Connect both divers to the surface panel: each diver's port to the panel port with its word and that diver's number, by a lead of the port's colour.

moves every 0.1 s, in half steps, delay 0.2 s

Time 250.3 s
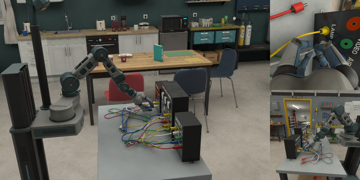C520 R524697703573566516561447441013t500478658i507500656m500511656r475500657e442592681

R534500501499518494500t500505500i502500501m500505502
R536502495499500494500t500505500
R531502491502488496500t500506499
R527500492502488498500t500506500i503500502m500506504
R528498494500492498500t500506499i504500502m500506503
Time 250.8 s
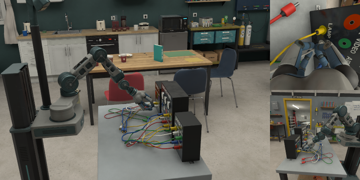C520 R525697704576565505551446433007t500485658i507500656m500511654r475500657e439595688

Rt500507499
R528498496t500508499
Rt500508498m500507503
R526498496t500499498i512500502m500509504r506500500
R516500497t500480496i524500502m500521504r497500500
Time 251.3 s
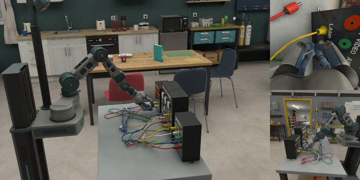C520 R525697704575566510556446437004t500488660i508500655m500511654r475500657e440594685

R506500499t500477495i528500502m500524505
R500498498t500485498i529500504m500527506
R496494498t500497501i527500505m500515504
R482490498i505500502m500500501
R474480498500500502500t500503501i494500500m500494499
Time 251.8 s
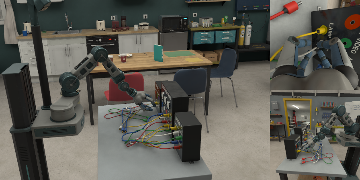C520 R525697703576565510555446436036t500471656i522500654m500526657r473500657e440594685

R467472495497500514500i490500500m500493499
R463464489495502529500i493500500
R454450476494514543500i496500500
R448444460495528551500
R459450447498548540500
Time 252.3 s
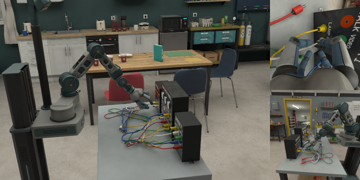C520 R518691702569572508559450437038t500472658i530500657m500529658r472500657e433586682

R477468442500566524500
R493492442501576506500
R503512446497574492500
R508532451492564481500
R511548461490548475500
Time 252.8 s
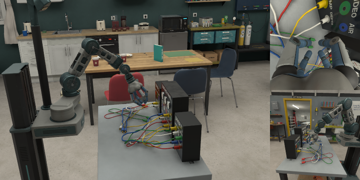C520 R509682689545588483536465414037t500472658i528500657m500528658r472500657e428580680

R508554475486528477500
R505550488486510483500e515556539
R502534496491502491500
R500514498
hold
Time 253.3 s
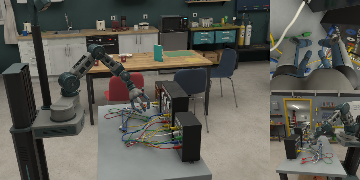C520 R511693679549577459497455411037t500472658i528500657m500528658r472500657e434592691

hold
hold
R515504509495496494500
R530510517491492489500
R534526521489492487500
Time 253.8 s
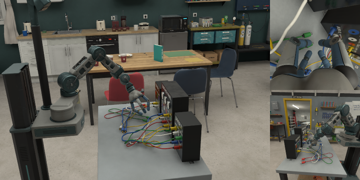C520 R511695679550575458496454412037t500472658i528500657m500528658r472500657e434594692

R530538517491492487500
R519540510493494491500
R510536505
R502528502
R500518500
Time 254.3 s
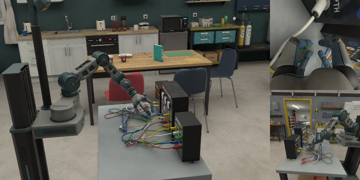C520 R519702683560567456496447415037t500472657i528500657m500528658r472500657e439605698

R498510500
R498508500t500506500i495500500m500494500r505500500
R496508502t500512500i488500500m500488500r510500501
R496508502r510500501
R496508502t500498500i495500500m500494500r497500501
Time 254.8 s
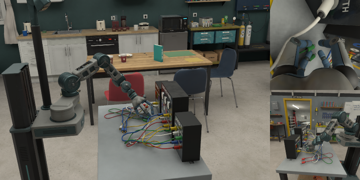C520 R519706683560567456496447415031t500476657i526500657m500526658r475500657e440608699

Rt500500498i498500499r499500499
R500512502t500510496i492500496m500491496r511500495
R498512502t500517494i484500492m500483491r520500492
Rt500520492i479500488m500478487r526500488
Rt500519491i484500491m500484490
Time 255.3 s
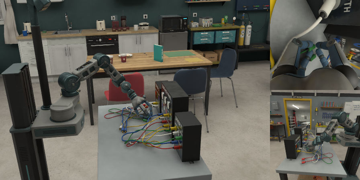C520 R518706683560566456496447415019t500478657i517500656m500516657r478500657e440609700

hold
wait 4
R498496500503500506500t500520490i485500491m500485490r526500486
R498482500507500509500i484500490m500484489r527500485
R498458502511500513500
R496438504514498517500t500518491i486500492m500486492r525500487
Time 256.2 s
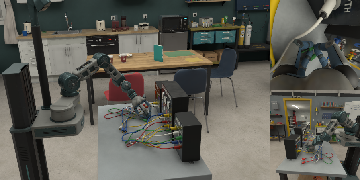C520 R518705684559569457497448414009t500481658i510500653m500509654r478500658e440608699

R493422511516492521500t500520490i484500490m500484490r528500485
R488414519516484525500
R481410530514472525500
R477416540510458525500
R476428550506446518500
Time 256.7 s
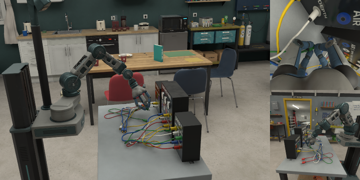C520 R515688688549582471513460409009t500481658i510500653m500509654r478500658e435590689

R481444554501438508500
R493464559497436492500
R509480557498442480500
R527500550501458468500e490506505
R541512536505476461500
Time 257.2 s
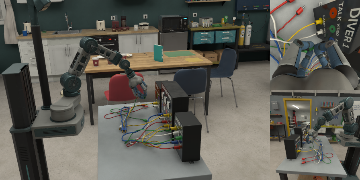C520 R511674701550586495555464425008t500481658i510500653m500509654r478500658e425577680

R540516523505490465500
R535514511506496473500
R528508503
R522502502501500494500
R516500503
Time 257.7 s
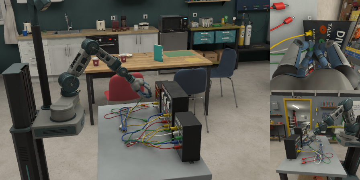C520 R521676710573568510557448437008t500481658i510500653m500509654r478500658e426581683

R510500501
hold
hold
hold
R514496503500498504500t500527484i474500481m500474480r539500474
R528494503499496508500t500531480i469500475m500469474r544500468
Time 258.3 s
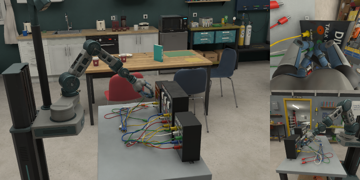C520 R525676710574567510556447436008t500481658i510500653m500509654r478500658e429582683

R528496503499498508500t500531479i468500474m500468473r545500466
R516498503t500530480i469500474m500469474r545500467
R510498503500500502500t500530480m500469473r545500466
R512498501500498502500
R514498501500498504500i468500473r546500465
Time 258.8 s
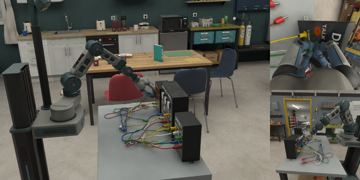C520 R529675711570570510559449438005t500483657i509500653m500508653r478500658e433583683

R518496502500500504500
hold
hold
hold
hold
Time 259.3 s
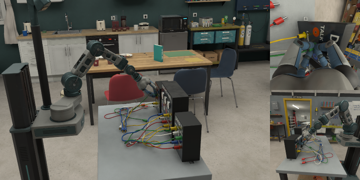C520 R531675712568573511562452438005t500483656i509500653m500508653r477500658e435583682

R510498497500494504500t500531479i466500471m500466470r548500462
R514496497499492510500t500531478i466500470m500466469r549500461
R516496501501504506500
R514498503500516498500
R512502501501510488500
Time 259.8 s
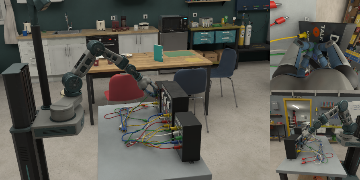C520 R531675712564576512566454440005t500484656i509500653m500507653r477500658e436583681

R510504497502498482500t500530479
R506502495501494490500t500521487i476500481m500476481r540500473
R504500496500498500500t500502498i498500497m500499497r518500491
R504500498t500489502i515500504m500517504r500500498
Rt500487503i517500505m500518505r498500499
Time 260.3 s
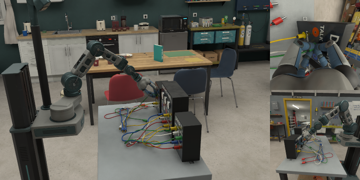C520 R531675712569572510561451438002t500486655i509500653m500507653r476500659e435584682

R500498498t500488503m500516504r498500498
R502492500t500492502i515500505m500516505
R502482498502500496500t500499500i515500504m500516504
R498474496t500506500i504500504m500505504r504500500
R483476493501502490500i501500503m500502503r503500501
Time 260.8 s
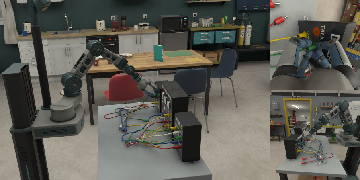C520 R530675711568573510562451438027t500471658i518500655m500518654r474500657e434583682

R467488493501504486500t500506500r503500501
R453508494501504488500t500506500i495500500m500496501r504500501
R453522494501502488500t500506500i494500500m500495500r505500500
R471536493t500506500i493500500m500494500r506500500
R486542497t500506500i494500500m500494500r506500500
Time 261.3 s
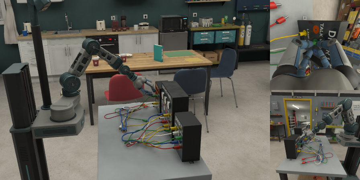C520 R524671710574567510556447436024t500479658i521500658m500522658r477500658e427580682

R500536500t500506500i494500500m500494500r506500500
R504526502t500506500i493500500m500494500r506500500
R508512499t500506499i494500499m500494499r506500499
R508506499t500506499i493500499m500494499r507500499
R510502501t500502499i492500499m500493499r508500499
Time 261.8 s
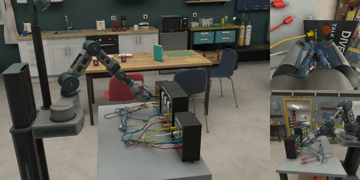C520 R520680710576564510554446436008t500487658i513500658m500514658r484500658e428583685

R514500501
R518496498i491500498m500492499r503500498
R524494498m500491498
R530492497502498498500m500492498
R538490493502492498500t500515492i475500485m500477486r525500487
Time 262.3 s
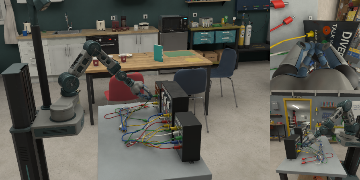C520 R521680710576565510555446436005t500487659i510500660m500511660r486500660e429584685

R543490492502488496500t500527483i459500468m500461469r541500471
R549488492502486496500t500535474i449500450m500451452r551500455
R550486496501498494500t500534474
R548484498501514494500t500532475i451500452m500453455
R548486502501528492500
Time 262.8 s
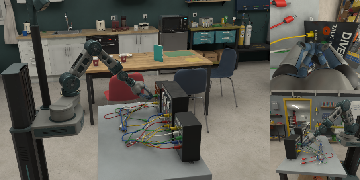C520 R522680709573566515560447441001t500489658i509500660m500509659r488500659e432582681

R546488502501532492500
R546492498
R542500492501502494500
R537500491501490494500
R535500491501488494500e515504483
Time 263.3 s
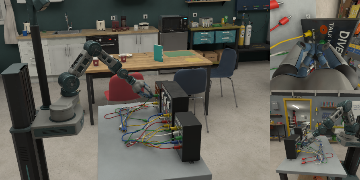C520 R523679710575566504551447433000t500490657i507500659m500508659r490500658e430585687

R534498493
hold
hold
hold
R534498495
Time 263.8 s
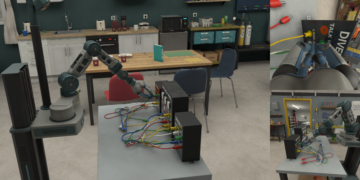C520 R523679710575566510556446436000t500490657i507500659m500508659r490500658e430584684

R528498498t500529478i454500456m500456458r544500459
R514500499t500515489i472500476m500473477r527500478
R504500500502500496500t500493498i503500494m500503494r498500495
R498500498t500483501i519500498m500519499r482500499
R494496497t500481502i522500499m500521500r480500501
R484490497t500482503m500516502r480500502
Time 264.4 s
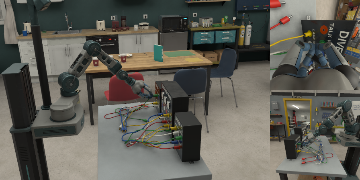C520 R523679710576564510554446436005t500487655i510500657m500511656r488500656e429584684

R474480496499500506500t500493501i508500501m500507501r491500501
R467472493498500518500t500500501r499500501
R460468484495504531500t500503500i499500501
R450464462494510541500
R446470441494520543500i499500500
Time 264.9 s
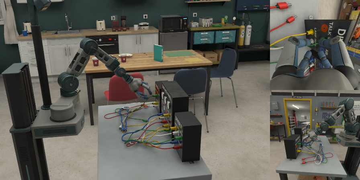C520 R517674708570570509558450436039t500470658i529500657m500528657r470500657e424580682

R457488422497536534500
R472508410498548522500
R482528409501552510500
R490542411500554500500
R497554416499550490500
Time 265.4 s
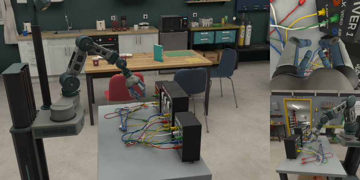C520 R505672690548587491550464421038t500472658i528500657m500528657r472500658e419573676

R501564426497542484500
R503568440492532481500
R502566458490520479500
R500558476490508483500e527550530
R499542490491502489500
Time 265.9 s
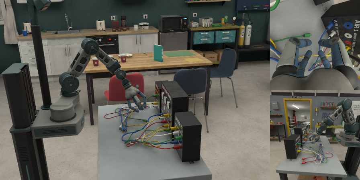C520 R505687670550581470513459410038t500472658i528500657m500528657r472500658e427579678

R500522498
R502510500498500496500
hold
hold
hold
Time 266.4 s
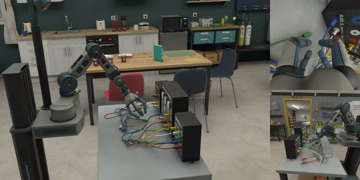C520 R505695667556575465508454412038t500472658i528500657m500528657r472500658e431587683

R511502511495498494500
R524508522491498487500
R528524526488500483500
R526536524490500483500
R517540515493498489500
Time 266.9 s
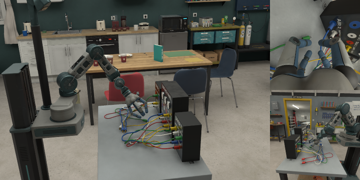C520 R509696670560570463505450414038t500472658i528500657m500528657r472500658e432590687

R509536505
R502526500500500498500
R500516500
R500510500
R500506500t500506500i494500500m500495500r507500500
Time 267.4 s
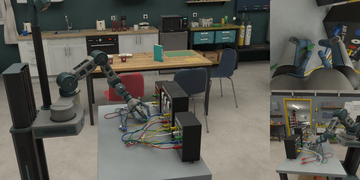C520 R512704672565564460502446416038t500472658i528500657m500528657r472500658e437602694

R498506500t500512500i488500500m500489500r512500500
R496508502i488500500m500489500
R496506502t500501499i497500498m500498499r503500498
R498508502t500506495i493500495m500493495r511500493
R498510502t500511492i487500491m500487491r519500488
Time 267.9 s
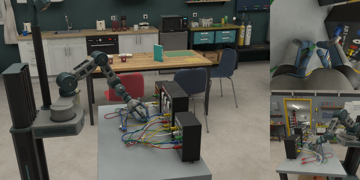C520 R512706673565564460502446416023t500478659i519500658m500521657r478500659e438603694

R498510502t500513493i485500490m500484490r521500488
Ri489500493m500489493
R498506500i494500496m500494496
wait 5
R498492500503500506500t500513494i492500496m500492496r521500488
R498476498505500510500t500513493i492500495m500492495r522500487
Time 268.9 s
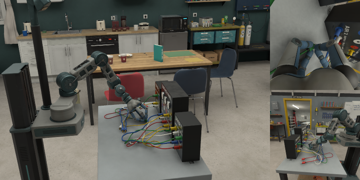C520 R512706673565564460501446416013t500479656i509500651m500511651r479500656e438604695

R501454490509500513500t500511495i495500497m500495497r519500490
R501438484512498517500t500506497i502500501m500502501r511500494
R504422472514496521500t500508497i500500499m500499500r514500493
R502412458514494525500t500510495i497500498m500496498r517500491
R503406440512488525500t500512494i493500496m500493496r519500490
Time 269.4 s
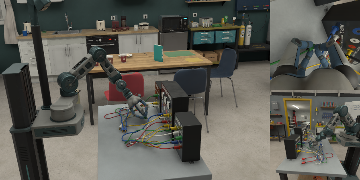C520 R511698672560572464507451413014t500478656i510500651m500511651r479500656e436593688

R506408427510480523500t500513493i491500495m500491495r522500488
R509416415508474521500t500514494i491500495m500491495r523500488
R510426405506468518500t500513494
R513442394503464512500
R516456390503460508500
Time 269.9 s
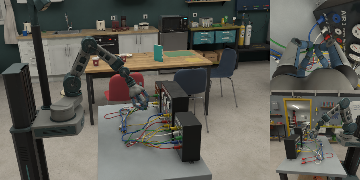C520 R512676656547586479528463411012t500479656i509500650m500511651r479500656e427573666

R524474387502458500500
R532490387499458492500
R543510392498460482500e550514427
R552526405500466472500e559524418
R556538431503478464500e561530416
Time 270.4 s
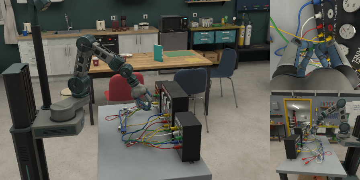C520 R517666629549587497558465427012t500479656i509500650m500511651r479500656e428569649

R558542455507488461500e559540420
R548534478507496465500
R536524493503500472500
R528512500503500484500
R522504502501500494500
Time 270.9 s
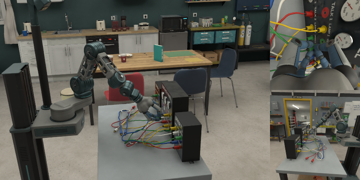C520 R532674614571570510558450436012t500479656i509500650m500511651r479500656e443577629

R516500501t500511495i494500497m500494497r521500489
R508500501t500510496i496500498m500496498r518500490
R504500500t500505499i503500502m500503502r511500495
Rt500504499i504500502m500504502r509500496
hold
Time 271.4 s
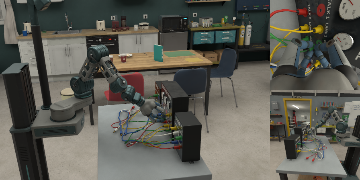C520 R537676614576564510554446436013t500479656i509500651m500511651r479500656e447580627

Rt500505497
hold
hold
R514498503499500510500t500509496i495500497m500495497r515500492
R528498503498500518500t500512495i491500495m500491495r519500490
